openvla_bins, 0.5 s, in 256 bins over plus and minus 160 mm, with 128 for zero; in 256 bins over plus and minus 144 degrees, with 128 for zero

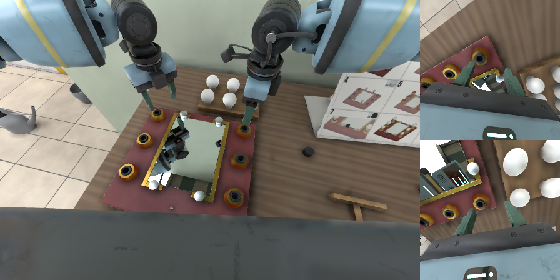R 111 -83 444, 0 53 85, 32 -80 50, 64. L -144 -119 477, 0 53 85, 81 -50 31, 64. Base. Camera 1230, 0 -52 -85

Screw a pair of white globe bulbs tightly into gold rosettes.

156 39 159 128 141 149 149 216 83 125 128 128 128 148 128 128 128
